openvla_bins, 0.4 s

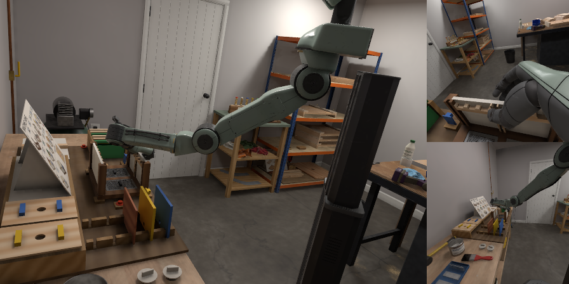R -344 44 1407, -38 41 83, 90 -3 42, 28, tips 20 32 148, 28 79 150, 6 79 150, -16 80 146. Base. Camera 679, 15 -94 -29

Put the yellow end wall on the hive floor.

131 111 122 126 97 114 59 128 128 128 127 128 128 128 130 128 128 127 128 128 128 128
